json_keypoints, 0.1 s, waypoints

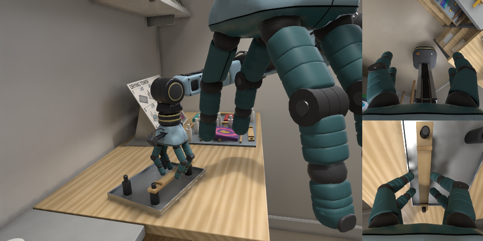R 433 -425 63, 0 0 -100, 62 -78 0, 30, tips 18 -24 131, 19 23 131, -19 23 131, -19 -23 131. L 497 40 303, 0 0 -100, 0 -100 0, 112, tips 19 66 131, 19 -66 131, -19 -66 131, -19 66 131. Base. Camera 613 177 372, -32 -91 -26, -94 35 -6
{"right": {"points": [432.7, -424.3, 182.7, 417.2, -404.9, 62.6, 448.5, -444.3, 62.8], "thumb": [18.3, -23.8, 131.1], "index": [18.6, 22.8, 130.8], "middle": [-18.6, 23.0, 131.1], "ring": [-18.6, -22.7, 131.3]}, "left": {"points": [497.4, 39.7, 422.8, 497.2, -25.9, 302.7, 497.2, 105.8, 303.0], "thumb": [18.6, 66.1, 131.0], "index": [18.6, -66.1, 131.0], "middle": [-18.6, -66.1, 131.0], "ring": [-18.6, 66.1, 131.0]}, "base": [0.0, 0.0, 0.000]}

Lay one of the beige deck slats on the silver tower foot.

{"right": {"points": [433.2, -424.9, 184.7, 417.3, -404.7, 64.8, 448.4, -444.6, 64.6], "thumb": [18.3, -23.0, 131.3], "index": [18.6, 23.2, 130.9], "middle": [-18.6, 24.3, 131.1], "ring": [-18.6, -23.0, 131.5]}, "left": {"points": [497.2, 39.1, 422.3, 497.0, -26.6, 302.3, 497.0, 105.1, 302.4]}, "base": [0.1, 0.2, 0.000]}
